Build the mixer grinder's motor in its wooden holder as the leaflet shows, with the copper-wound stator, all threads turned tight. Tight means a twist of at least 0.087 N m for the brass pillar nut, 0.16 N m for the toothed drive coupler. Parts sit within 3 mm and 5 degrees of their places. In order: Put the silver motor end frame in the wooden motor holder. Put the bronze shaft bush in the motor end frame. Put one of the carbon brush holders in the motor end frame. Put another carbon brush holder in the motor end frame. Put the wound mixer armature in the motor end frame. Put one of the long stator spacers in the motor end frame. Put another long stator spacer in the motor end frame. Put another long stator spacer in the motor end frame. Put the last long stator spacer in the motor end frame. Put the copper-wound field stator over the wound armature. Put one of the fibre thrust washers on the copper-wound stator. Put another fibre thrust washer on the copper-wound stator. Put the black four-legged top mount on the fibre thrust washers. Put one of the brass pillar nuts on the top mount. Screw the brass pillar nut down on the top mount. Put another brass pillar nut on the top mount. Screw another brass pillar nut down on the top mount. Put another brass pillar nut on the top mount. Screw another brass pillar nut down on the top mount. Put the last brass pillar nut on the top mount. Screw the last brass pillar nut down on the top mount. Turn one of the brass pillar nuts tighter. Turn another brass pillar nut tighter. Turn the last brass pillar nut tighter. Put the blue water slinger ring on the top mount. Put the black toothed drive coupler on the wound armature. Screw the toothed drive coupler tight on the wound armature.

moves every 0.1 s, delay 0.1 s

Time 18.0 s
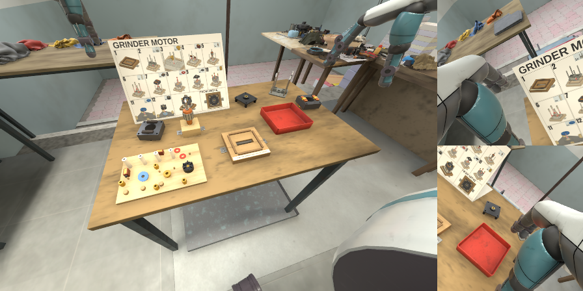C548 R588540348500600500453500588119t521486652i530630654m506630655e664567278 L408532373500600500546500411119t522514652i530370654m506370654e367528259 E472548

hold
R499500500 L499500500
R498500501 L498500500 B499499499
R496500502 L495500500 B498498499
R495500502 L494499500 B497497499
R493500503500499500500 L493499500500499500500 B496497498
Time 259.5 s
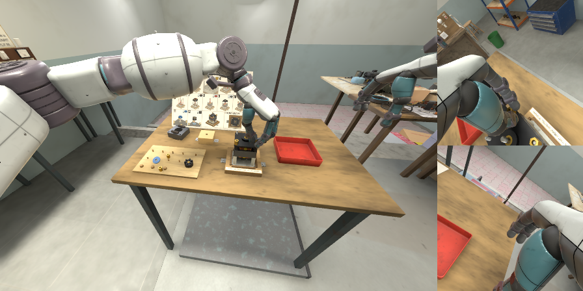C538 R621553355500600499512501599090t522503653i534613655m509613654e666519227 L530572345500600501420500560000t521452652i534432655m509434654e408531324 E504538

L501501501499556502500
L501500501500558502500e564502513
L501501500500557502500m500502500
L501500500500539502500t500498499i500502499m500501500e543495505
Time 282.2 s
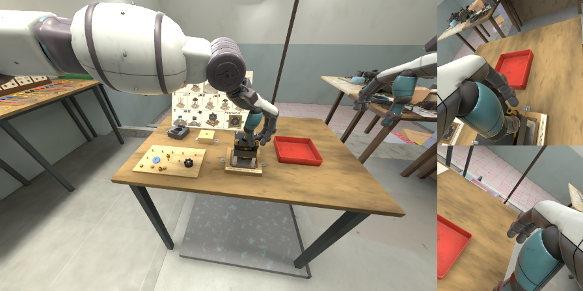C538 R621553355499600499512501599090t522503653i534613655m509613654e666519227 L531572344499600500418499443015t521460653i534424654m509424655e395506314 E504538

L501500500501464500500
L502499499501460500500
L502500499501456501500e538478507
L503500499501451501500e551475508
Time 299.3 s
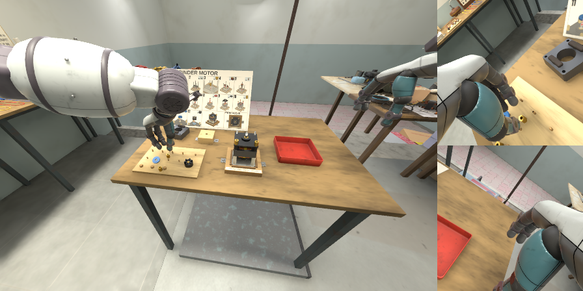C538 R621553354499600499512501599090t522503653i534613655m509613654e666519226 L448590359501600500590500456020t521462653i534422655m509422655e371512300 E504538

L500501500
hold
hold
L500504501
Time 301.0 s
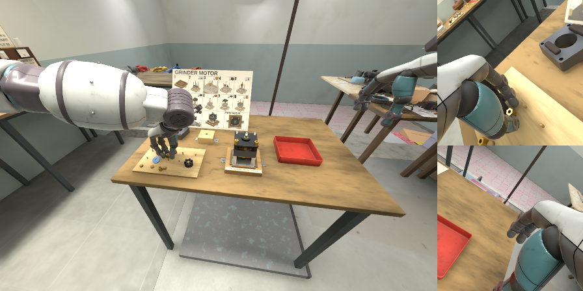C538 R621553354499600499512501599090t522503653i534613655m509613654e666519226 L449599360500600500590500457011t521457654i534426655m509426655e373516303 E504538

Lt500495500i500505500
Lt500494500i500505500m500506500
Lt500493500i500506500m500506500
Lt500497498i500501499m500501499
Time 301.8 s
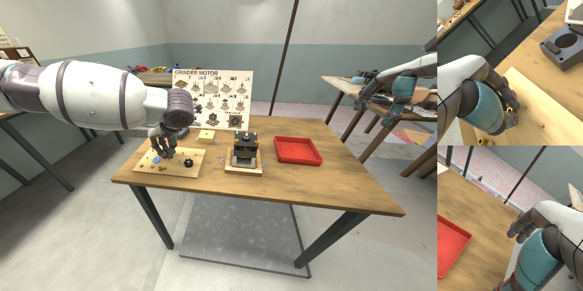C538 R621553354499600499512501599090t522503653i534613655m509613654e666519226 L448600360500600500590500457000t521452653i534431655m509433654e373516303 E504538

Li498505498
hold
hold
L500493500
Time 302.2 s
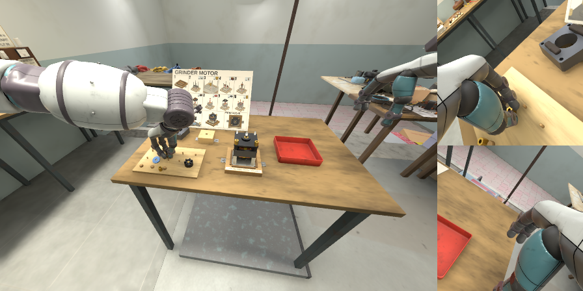C538 R621553354499600499512501599090t522503653i534613655m509613654e666519226 L448600360499600500590500457000t521451653i533430654m508433654e373516303 E504538

L502484500500501500500
L509473500500502500500
L519468500500502500500e513482504
L534470501500503500500e525481512
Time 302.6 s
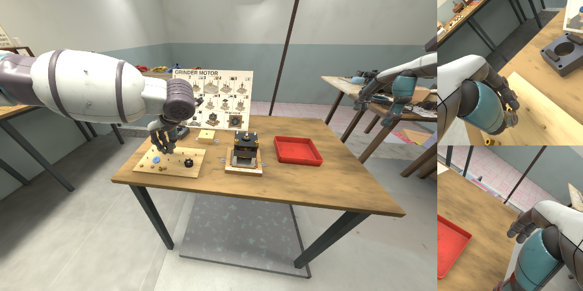C538 R621553354500600499512501599090t522503653i534613655m509613654e666519226 L452590360500600500589500455000t521451653i533430654m508433654e375511303 E504538

L546476501500504500500e534483518
L551481501499505501500e539487521
L552481502499506500500e541486519
L552481501500506500500e540487517
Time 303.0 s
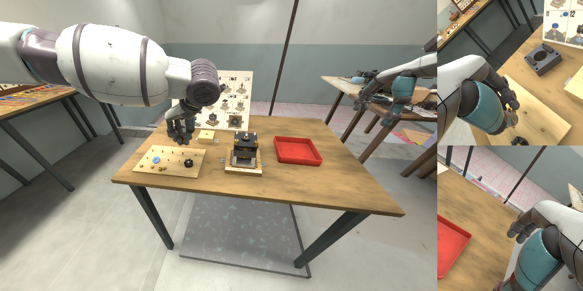C538 R621553354499600499512501599090t522503653i534613655m509613654e666518226 L473581360499600499586501449000t521451653i533430654m508433654e390505311 E504538

L552480501500507500500e540487515
L551481500500507500500e540488513
L551481501500507499500e540489511
L551481501500506499500e541490510
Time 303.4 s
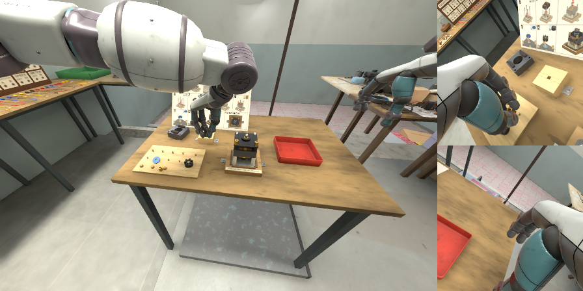C538 R621553355500600499512501599090t522503653i534613655m509613654e666519226 L494572360499600499581501441000t521451653i533430654m508433654e408499317 E504538

L552481501500506499500e542489508
L552481501500506500500e544490507
L551482500500506500500e542491505
L550482501501505499500e542491503
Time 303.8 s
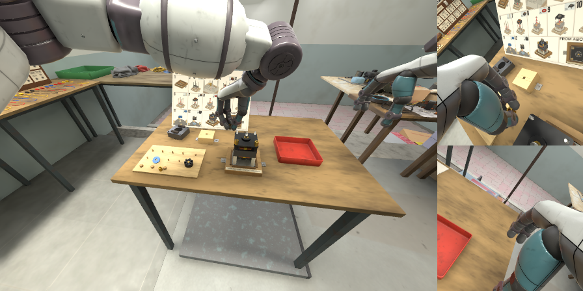C538 R621553355500600499512501599090t522503653i534613655m509613654e666518226 L516564360499600499575500434000t521451653i533430654m508433654e427495320 E504538

L547485501501504499500
L537497500501503499500
L525511500500503500500
L512518501
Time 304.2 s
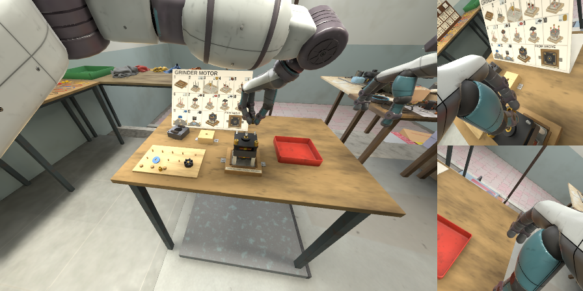C538 R621553355499600499512501599090t522503653i534613655m509613654e666519226 L532563361499600499572501430000t521451653i533430654m508433654e441495321 E504538

L504517501t500493498i499506498
L500511500
hold
hold
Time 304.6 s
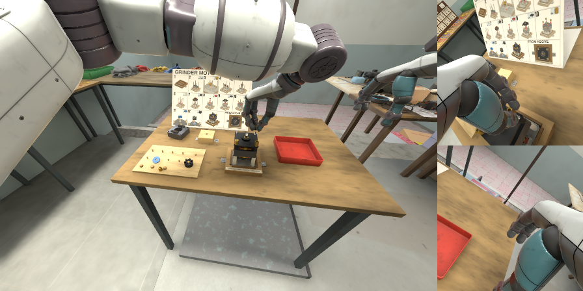C538 R621553354499600499512501599090t522503653i534613655m509613654e666519226 L534568361499600499572500430000t521452653i533431654m508433654e442498322 E504538

hold
L500503499501500499500
L500506499e498500500
L500507499e499500500
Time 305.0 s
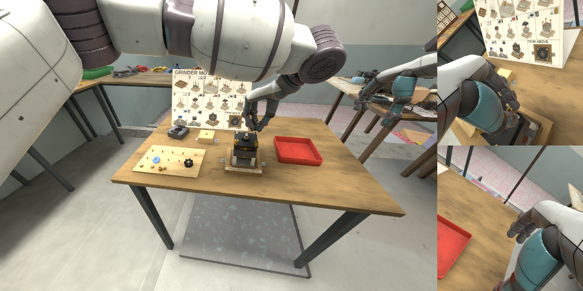C538 R621553354499600499512501599090t522503653i534613655m509613654e666519226 L534569360500600500571500430000t521452653i533431654m508433654e442498322 E504538

L500506500
hold
L500502500
hold
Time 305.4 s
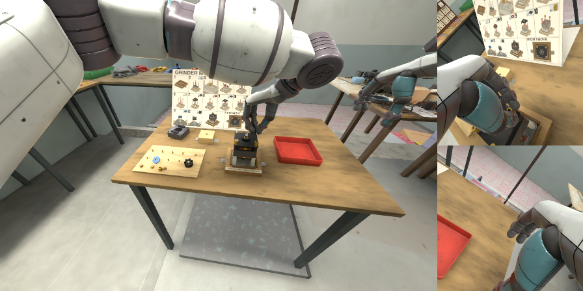C538 R621553355499600499512501599090t522503653i534613655m509613654e666519226 L534571360500600500572500430000t521452653i533431654m508433654e442499322 E504538

hold
L500503500
L500505500
L500505500
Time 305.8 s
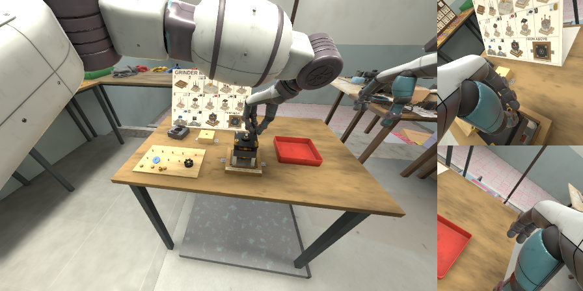C538 R621553355499600499512501599090t522503653i534613655m509613654e666519226 L534572360500600500571500430000t521452653i533431654m508433654e442499323 E504538

L500502500
hold
hold
L499500500500523499500e476498498
L498500499500547499500e453497495
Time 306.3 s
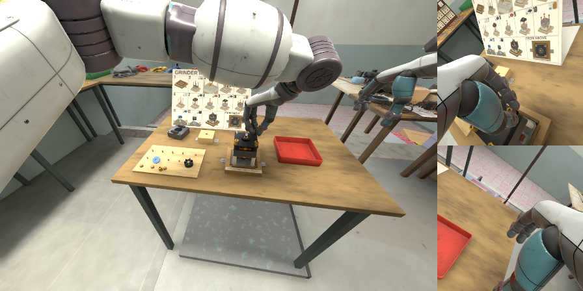C538 R621553355499600499512501599090t522503653i534613655m509613654e666519226 L534572360500600500563500422000t520452653i533432654m508433654e438499323 E504538

L496500499500557499500
L496500500500557499500e437512493
L497500500500555499500m501502499e439517492
L497500500500552499500
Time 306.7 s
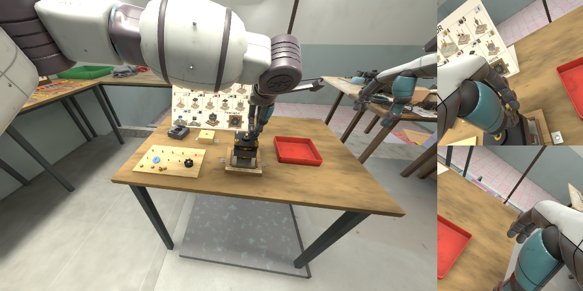C538 R621553354499600499512501599090t522503653i534613655m509613654e666519226 L533572360499600500486500401000t521452653i534431654m508433654e415502320 E504538

L496500501500547498500e456516491
L497500501500542498500e465511491
L498500501500539498500
L498500501499537498500
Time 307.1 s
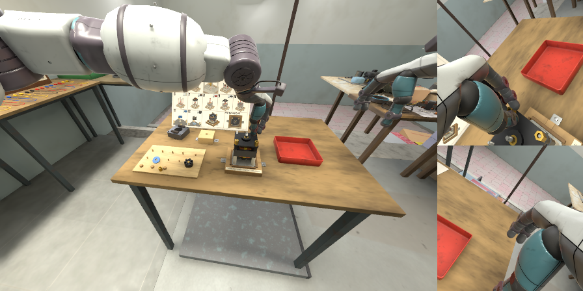C538 R621553354499600499512501599090t522503653i534613655m509613654e666519226 L532572360499600501430500428000t521451653i534431654m509432654e401509317 E504538

L498500501499536498500e488526502
L498500501500535499500e496519503
L499500502500535499500
L499500502499536500500e507529509
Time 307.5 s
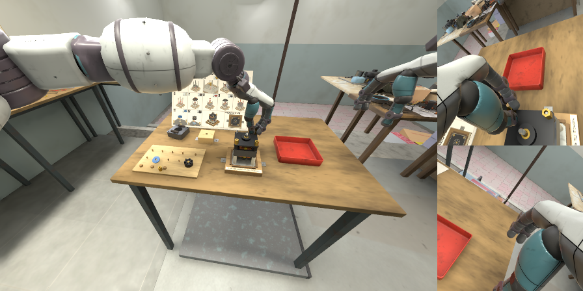C538 R621553354499600499512501599090t522503653i534613655m509613654e666518226 L532572361500600501404500472000t521451653i534430654m509432654e398518319 E504538

L499500502499537500500
L500500502499539500500e523528513
L500500502499543500500
L500500502500547501500e542519515
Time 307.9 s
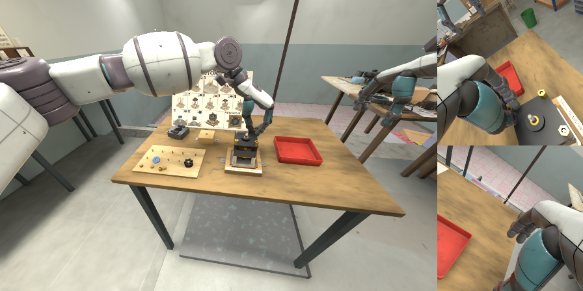C538 R621553354500600499512501599090t522503653i534613655m509613654e666518226 L532572361500600501404500529000t521451653i534430655m509432654e408530324 E504538

L501500501500551501500
L501500501500555501500e562506514
L501501501500557501500
L501500501500557502500e567494507
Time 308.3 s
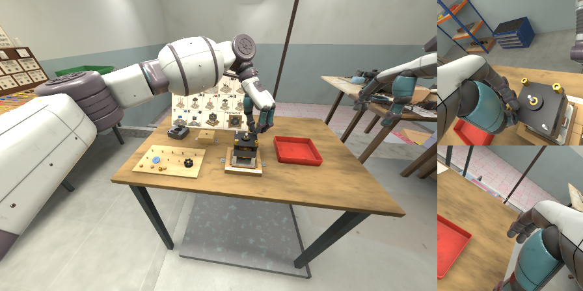C538 R621553354500600499512501599090t522503653i534613655m509613654e666518226 L533572362502600501453500588000t521451653i534430654m509432654e430535329 E504538

L501500500500550503500
L501500500501543503500e546478499
L501500499501539502500e536454494
Re500500500 L501500499502540502500e535434488
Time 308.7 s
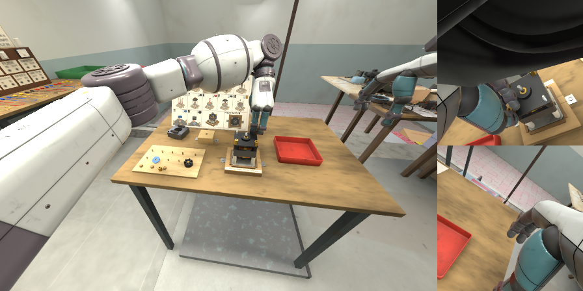C538 R621553355499600499512501599090t522503653i534613655m509613654e666518226 L534572362502600500517500598000t521452653i534431654m509433654e450526329 E504538

L501500499502541502500e536433483
L500499500501537501500t500495499i499504499m500501500e530449484
L500499500500522501500t500499500i500501500m499500500
L499500501t500501500i500499500m500499500
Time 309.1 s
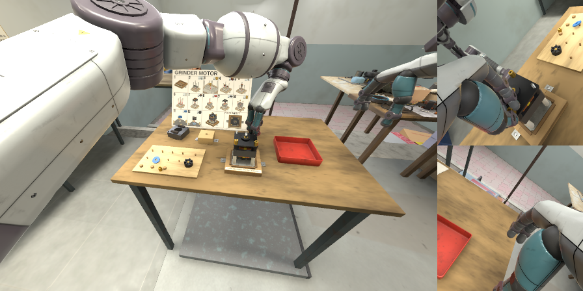C538 R621553354499600499512501599090t522503653i534613655m509613654e666519227 L534572362500600500561500579000t521453653i534431655m509433654e461506324 E504538

L499500501
Lt500501500i500499500m501498500
Li500499500
Lt500504500i500496500m500495500
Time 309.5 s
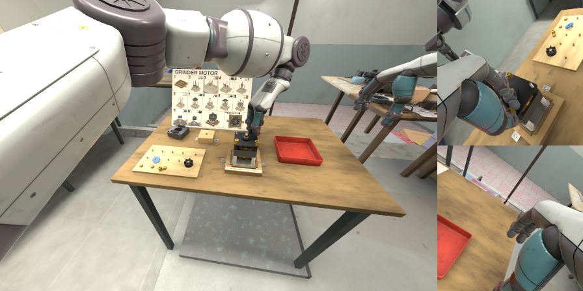C538 R621553354499600499512501599090t522503653i534613655m509613654e666519226 L534572362500600500562500578003t521454654i534430655m509432654e462506324 E504538

Lt500507499i500493499m500492500
Li500493500m500491501
Lt500503500i500497500m500492501
Li500500501m500498501
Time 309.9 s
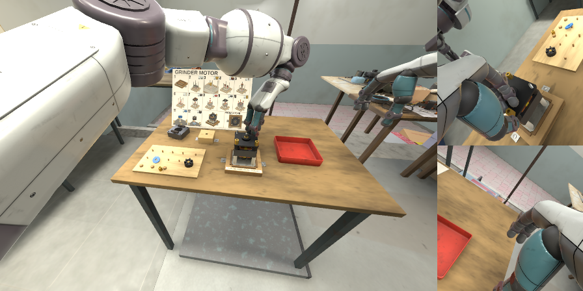C538 R621553354499600499512501599090t522503653i534613655m509613654e666518226 L534572362500600500562500578017t521460653i534423654m509422654e462505324 E504538

Lm500501500
Lt501500500m500503500
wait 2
L500500500500477500500e492500501
L499500500500454500500e475501502
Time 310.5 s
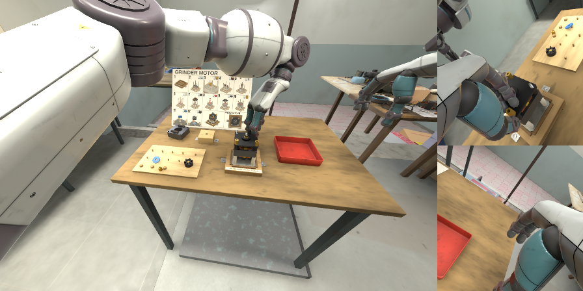C538 R621553354499600499512501599090t522503653i534613655m509613654e666518226 L534572362500600500560500580016t522460653i534424655m509424654e461505324 E504538

L496500501500443499500e460500504
L496500501499442499500e451500503
L497499500499443499500e441503501
L498499499499444498500
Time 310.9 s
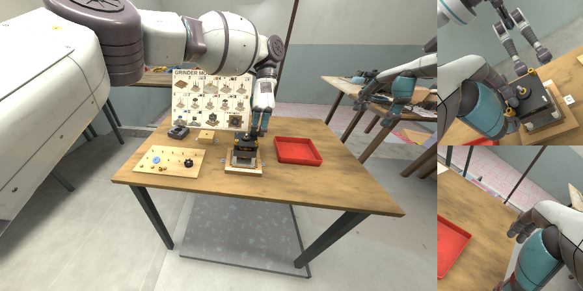C538 R621553354499600499512501599090t522503653i534613655m509613654e666519226 L533573362498600501483499599016t522460653i534424655m509424654e443506325 E504538

L498498498500444498500e435488490
L497499498500443498500e438476482
L499498498500442497500e446466476
L499498498500443497500e460456471
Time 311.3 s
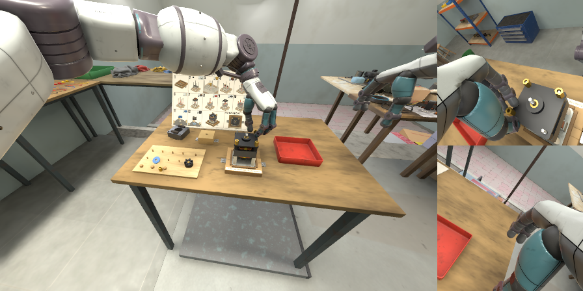C538 R621553355499600499512501599090t522503653i534613655m509613654e666519226 L533573361498600501416498555016t522460653i534424655m509424654e420496319 E504538

L499498498500450497500
L500498498501457498500e496446468
L501500498501461498500
L500499499501468498500e517452471
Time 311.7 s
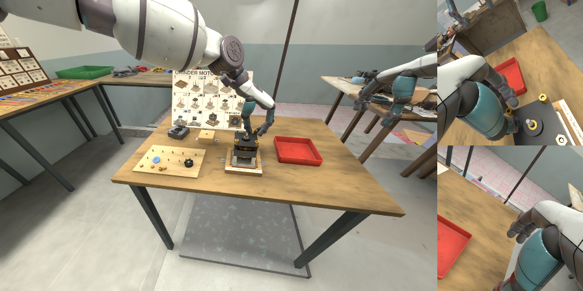C538 R621553354499600499512501599090t522503653i534613655m509613654e666519226 L533572361499600500401499488016t522460653i534424655m509424654e418474305 E504538

L499499499501476499500e508475483
L499500500500480500500e499492493
L499501500500481500500e496498497
L500500500501481500500e496499498
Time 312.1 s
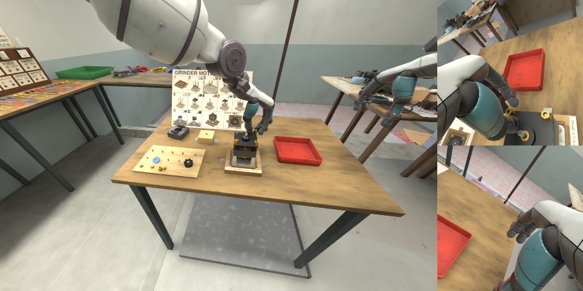C538 R621553354499600499512501599090t522503653i534613655m509613654e666519226 L532572361500600499411499454015t521460653i534424655m509424654e419468301 E504538

L501500499501481500500e498499499
L501500499500479500500e502498499
L501500499500476500500e505497499
L501499500501475500500e509496499
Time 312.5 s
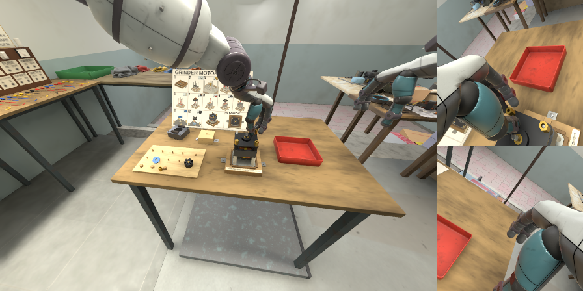C538 R621553355499600499512501599090t522503653i534613655m509613654e666519226 L532572360500600499429500430015t522460653i534424655m509424654e419468301 E504538

L501499500501475501500e511497501
L501500500501470501500e512504507
L501501500500461501500e514516516
L501501500500453501500t500499500i500503500m500502500e523522521
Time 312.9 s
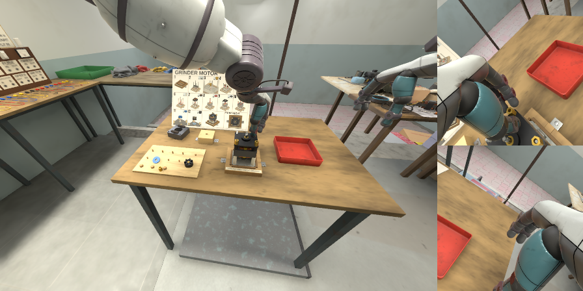C538 R621553355499600499512501599090t522503653i534613655m509613654e666519227 L533572360501600500464500407016t522460653i534424655m509424654e423470304 E504538

L502501501500449501500t500496500i500506500m500505500e535522522
L503500500500450501500m500505500e537529525
L502500499500468502500t500496500i500506500m500505500e524528521
L500501498500488502500t500496500i500506500m500505500e509519512
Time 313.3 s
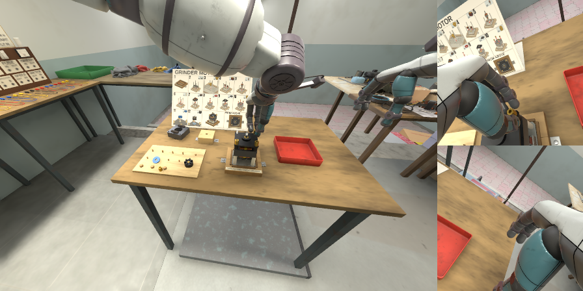C538 R621553355499600499512501599090t522503653i534613655m509613654e666519226 L533572360502600500532499405008t522457653i534429655m509428655e433481314 E504538

L500500499500498502500t500496500i500506500m500501500
Lt499496500i500502499m500499499
Lt500499499i499503498m500502499
L500501499500504500500t500496498i499505498m500505498e493506503
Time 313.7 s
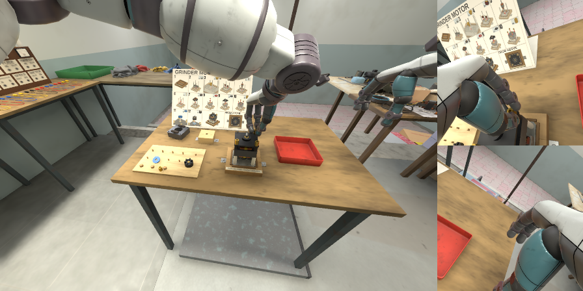C538 R621553354499600499512501599090t522503653i534613655m509613654e666518226 L534572360500600500537500407003t521454653i535432655m509429654e435483314 E504538

L499501499500523500500t501493497i498507498m499507498e465530511
L497501499500544500500t501493498
L495501500500552499500t501493498
L496500500500552499500e444526496
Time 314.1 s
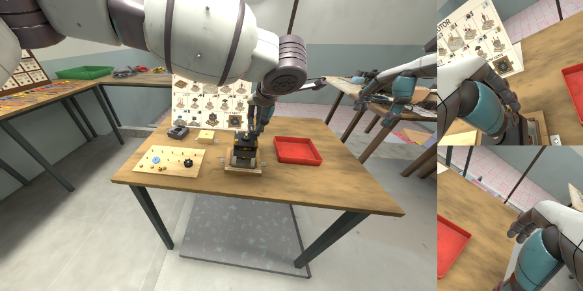C538 R621553354499600499512501599090t522503653i534613655m509613654e666519226 L533572360499600500496500400000t522453652i534434655m509433654e417494317 E504538

L497500500500547499500m500503499e453524495
L497500500500541499500
L497501501500538499500
L497501501499537499500e479524500
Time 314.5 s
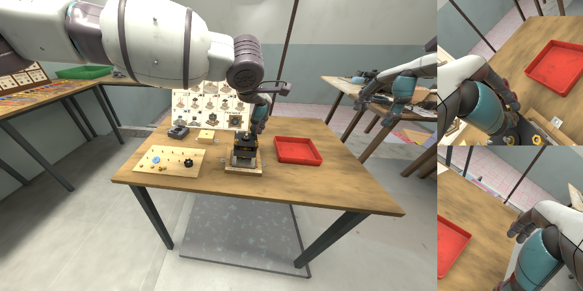C538 R621553354499600499512501599090t522503653i534613655m509613654e666519226 L533572360499600501441500419000t522452652i534433655m509433654e404501316 E504538

L497501501499536499500
L498501502499535499500e490538507
L498501502499535499500e497549511
L498501502499536499500
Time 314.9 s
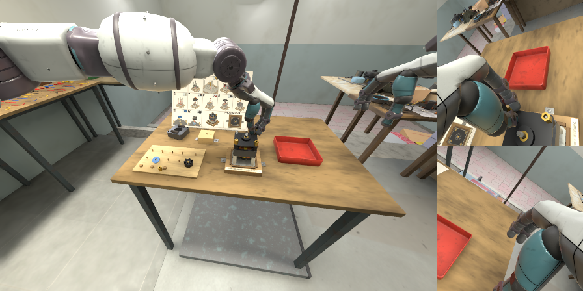C538 R621553355499600499512501599090t522503653i534613655m509613654e666519226 L532572361500600501406500465000t522452652i534433655m509432654e399519319 E504538

L498501502499538500500
L499501502499540501500
L499501502499543501500e533524514
L500501502499547500500
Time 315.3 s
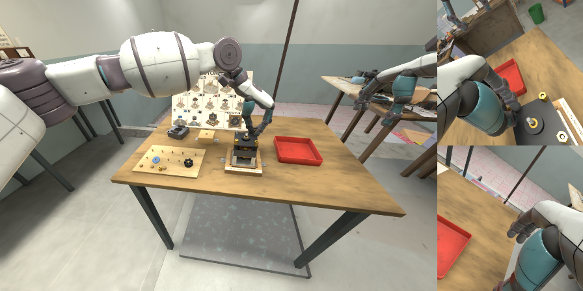C538 R621553354499600499512501599090t522503653i534613655m509613654e666518226 L532572361500600501402500521000t522452652i534433655m509432654e408532324 E504538

L500501502500551501500e553512515
L501501502500555501500e561503513
L501501501500556502500e564492510
L502501501500555502500e564490506
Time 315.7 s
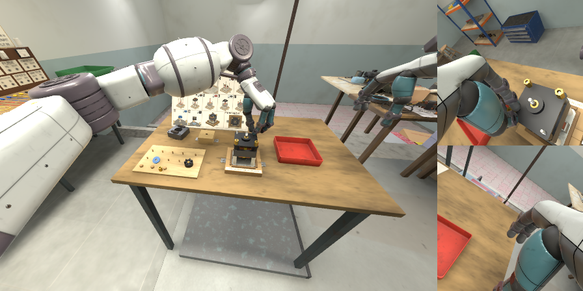C538 R621553355500600499512501599090t522503653i534613655m509613654e666519226 L533572362502600501444501583000t522452652i534433655m508432654e430535329 E504538

L502500501500549502500
L501501500501543502500e545484500
L502501500501540502500e537457494
Re500500500 L502500500502540502500e537435488
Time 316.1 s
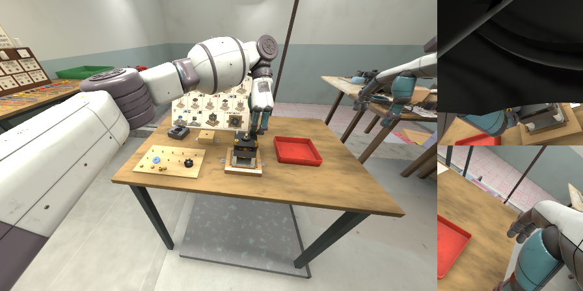C538 R621553355500600499512501599090t522503653i534613655m509613654e666518226 L534572362502600500510500600000t522452652i534434655m508433654e450526329 E504538

L502500500502542502500e537432483
L501500500501538502500t500495499i499504499m500502499e532448483
L501500500501522501500t500499500i500501500m500501500
L500500500501507501500t500500499i500499500m500499500e506490496
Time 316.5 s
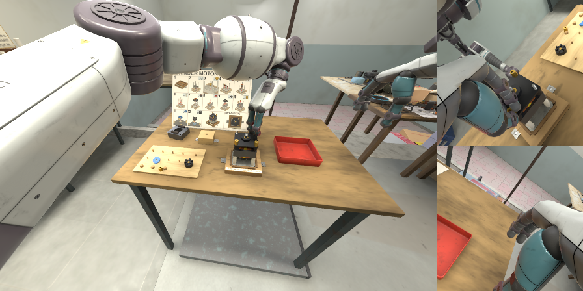C538 R621553355499600499512501599090t522503653i534613655m509613654e666519227 L534572362500600499560500580000t522453653i534433655m508433654e461506324 E504538

Lt500501500
Li500499500m500498500
Lt500501500i500499500
Lt500504500i499496500m500495500
